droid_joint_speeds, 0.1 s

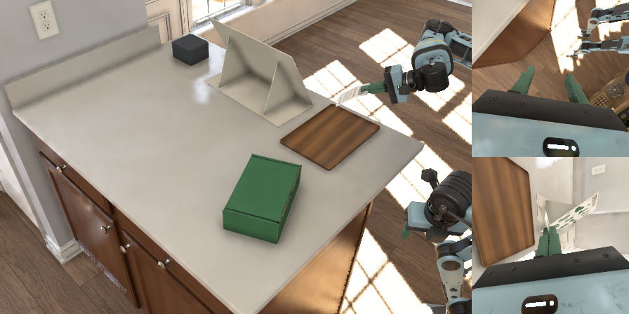R joints 115 53 -87 138 28 -98 1, 520 -236 185, 89 -19 -42, 41 -9 91, 0. L joints 144 72 -105 110 117 -89 -51, 427 335 172, 1 -30 -95, -100 0 -1, 60. Torso joints 431. Base. Camera 737 1022 969, 12 -74 -66, -99 -16 0

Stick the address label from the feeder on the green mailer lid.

[0.00, -0.02, 0.00, -0.01, 0.00, -0.01, 0.00, 1.00, 0.00, 0.01, 0.00, -0.01, 0.00, 0.00, -0.02, 0.45, 0.000, 0.194, 0.140, -0.01]
